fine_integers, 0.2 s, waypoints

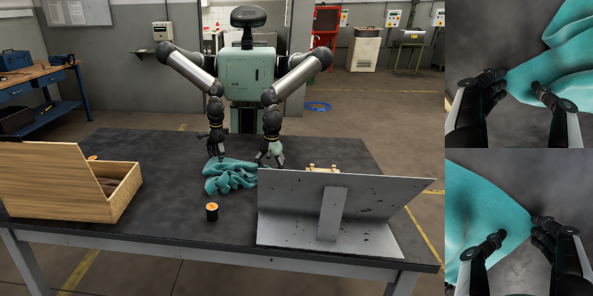R 495 -94 22, 0 1 -100, -83 -56 0, 42, tips 0 -31 145, 23 29 147, 0 29 147, -23 29 147. L 590 146 23, -1 0 -100, -17 -99 0, 42, tips 0 31 145, 23 -29 146, 0 -29 147, -23 -29 146. Base. Camera 1628 130 666, -87 -15 -46, -16 99 -3
49453,-9389,2249,-27728,14632,32,4163,0,-3068,14504,2303,2910,14681,0,2865,14693,-2303,2908,14686,58999,14603,2265,31264,-2703,-230,4153,0,3062,14495,2303,-2882,14633,0,-2861,14652,-2303,-2873,14635,0,0,0

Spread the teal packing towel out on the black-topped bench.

49453,-9389,1649,-27856,14455,16,4213,0,-3005,14429,2303,2825,14643,0,2866,14686,-2303,2920,14680,58999,14603,1465,31265,-2605,-222,4158,0,3029,14490,2303,-2843,14626,0,-2824,14647,-2303,-2834,14629,-14,35,-3
